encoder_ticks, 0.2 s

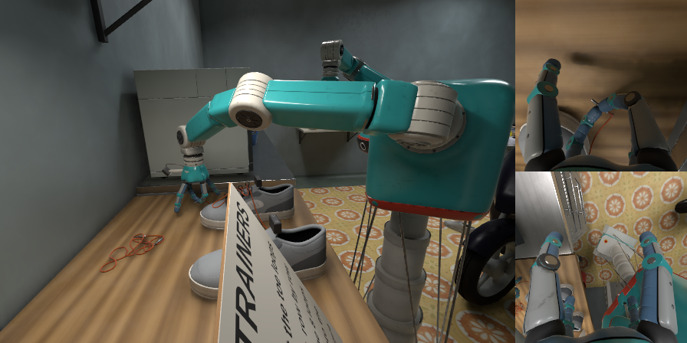R joints 104 70 -62 127 123 -98 -76, 303 -201 284, 1 0 -100, -94 34 -1, 126, tips 0 -73 123, 73 0 123, 0 72 123, -72 0 123. L joints 96 32 -118 47 -52 67 7, 614 243 29, 0 1 -100, 96 -27 0, 0, tips 0 5 112, 75 0 122, 0 -8 113, -84 0 118. Torso joints 457. Base. Camera 100 817 364, 43 -85 -30, -89 -45 -3
3232,2846,1347,3491,3451,937,1182,126,0,-73,123,73,0,123,0,72,123,-72,0,123,3137,2413,704,2585,1455,2806,2130,0,0,5,112,75,0,122,0,-8,113,-84,0,118,457,0,0,2048

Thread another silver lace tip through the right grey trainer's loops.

3232,2847,1347,3492,3452,937,1183,126,0,-72,123,73,0,124,0,73,123,-72,0,123,3115,2401,704,2572,1450,2789,2128,0,0,-2,106,75,0,122,0,7,101,-84,0,118,457,0,0,2048
